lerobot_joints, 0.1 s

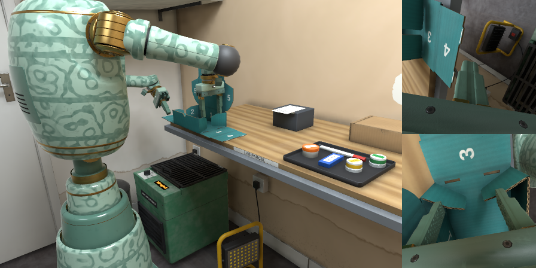R joints 76 34 -83 98 107 -108 13, 474 -154 91, 0 -2 -100, -99 11 0, 72. L joints 49 37 -49 62 134 -94 25, 509 210 29, -10 -76 -64, 8 64 -76, 0. Torso joints 348. Base. Camera -337 -1040 396, 61 73 -31, 75 -66 -5
{"right_j1.pos": 76.1, "right_j2.pos": 34.5, "right_j3.pos": -82.5, "right_j4.pos": 98.1, "right_j5.pos": 107.0, "right_j6.pos": -108.0, "right_j7.pos": 13.5, "right_grip.pos": 66, "left_j1.pos": 49.4, "left_j2.pos": 37.4, "left_j3.pos": -48.9, "left_j4.pos": 62.0, "left_j5.pos": 133.8, "left_j6.pos": -93.7, "left_j7.pos": 25.3, "left_grip.pos": 0, "t1.pos": 348.1, "forward.pos": 0.0, "left.pos": 0.0, "turn_left.pos": 0.0}

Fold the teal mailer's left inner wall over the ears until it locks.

{"right_j1.pos": 75.4, "right_j2.pos": 34.3, "right_j3.pos": -82.6, "right_j4.pos": 97.3, "right_j5.pos": 106.9, "right_j6.pos": -107.6, "right_j7.pos": 12.5, "right_grip.pos": 66, "left_j1.pos": 48.7, "left_j2.pos": 32.5, "left_j3.pos": -49.3, "left_j4.pos": 56.5, "left_j5.pos": 131.0, "left_j6.pos": -91.8, "left_j7.pos": 21.3, "left_grip.pos": 0, "t1.pos": 347.5, "forward.pos": 0.0, "left.pos": 0.0, "turn_left.pos": 0.0}
